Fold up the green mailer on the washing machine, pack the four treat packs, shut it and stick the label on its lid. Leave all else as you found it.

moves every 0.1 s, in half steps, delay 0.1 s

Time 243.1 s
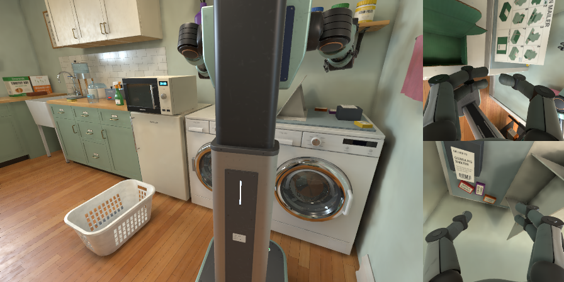C520 R688503569513589543401508513076t500452646i512546647m488546647e644491486 L547502600564577501572440465016t500517630i512484630m488484631e494499533

R532570435492500504500
R536572430492500506500
R535576427490500505500
R532576429490500505500
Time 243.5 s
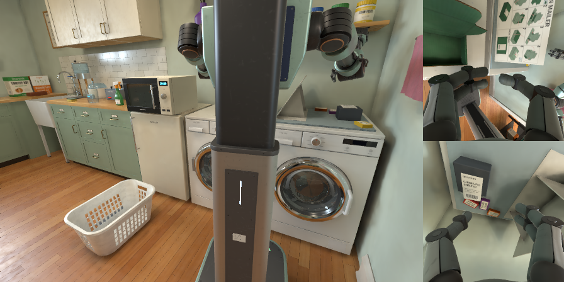C520 R696519555510592537401506513076t500452646i512546647m488546647e650502476 L547502600564577501572440465016t500517630i512484630m488484631e494499533

R532576430490500505500
R534576429490500505500
R536576430490500505500
R535578427490500505500
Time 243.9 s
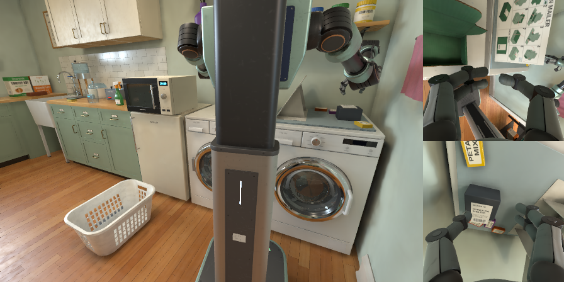C520 R703537540506595530401503513076t500452646i512546647m488546647e656509463 L547502600564577501572440466016t500517630i512484630m488484631e494499533

R533572433491500503500
R528564440491500501500
R525558445491500501500
R520548452492500504500
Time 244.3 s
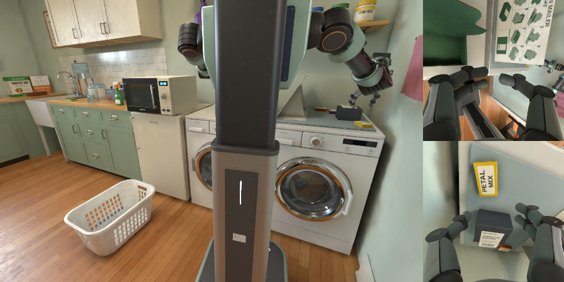C520 R711553525504597523401501512076t500452646i512546647m488546647e659513452 L547502600564577501572440465016t500517630i512484630m488484631e494499533

R512526470
hold
hold
hold
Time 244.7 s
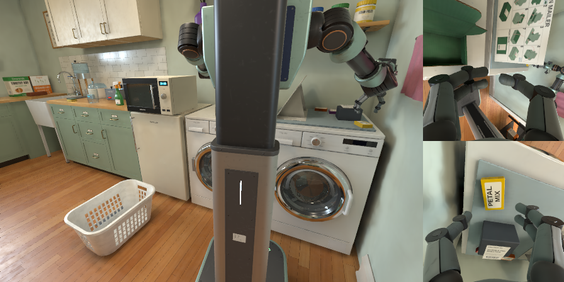C520 R713558520502598521401500512076t500452646i512546647m488546647e660514449 L547502600564577501572440465016t500517630i512484630m488484631e494499533

hold
hold
R496496501
hold
hold
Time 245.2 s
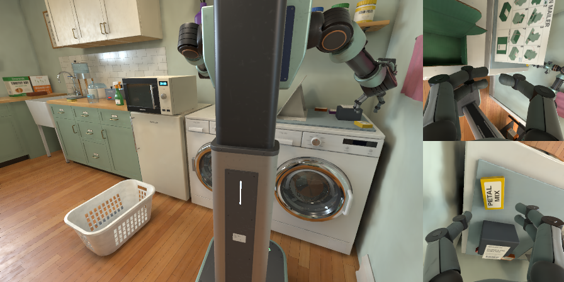C520 R713558521502598521401500512076t500452646i512546647m488546647e660514449 L547502600564577501572440465016t500517630i512484630m488484631e494499533

hold
R498532493
R499564489
R497564491
